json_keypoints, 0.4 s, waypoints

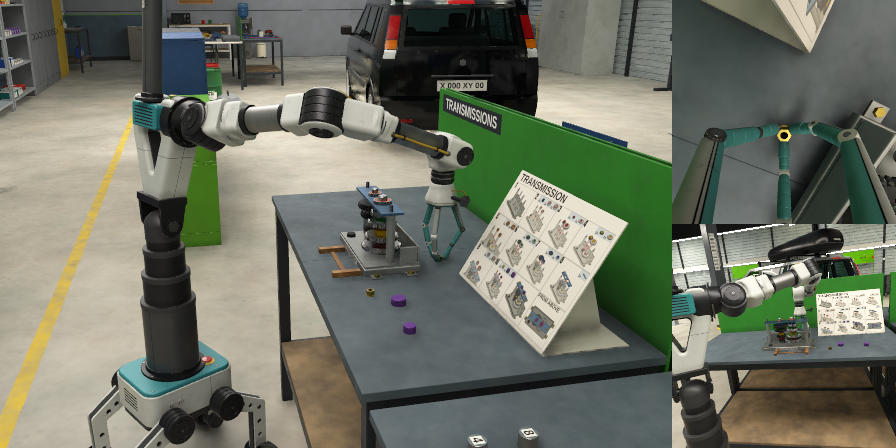R 456 -665 14, 0 0 -100, -81 59 0, 16, tips 0 -14 199, 13 7 199, -12 7 200. Base. Camera -876 -1723 665, 64 70 -32, 74 -67 0
{"arm": {"points": [456.4, -664.3, 133.5, 470.5, -675.0, 13.5, 441.5, -654.1, 13.6], "thumb": [0.0, -14.1, 199.5], "index": [12.6, 7.1, 199.5], "middle": [-12.3, 7.1, 199.8]}, "base": [0.0, 0.0, 0.000]}

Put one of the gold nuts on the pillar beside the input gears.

{"arm": {"points": [456.5, -664.3, 133.5, 464.2, -670.4, 13.5, 447.9, -658.7, 13.5], "thumb": [0.0, 2.7, 193.4], "index": [-9.1, -5.5, 190.5], "middle": [9.3, -5.6, 190.8]}, "base": [0.0, -0.1, 0.000]}
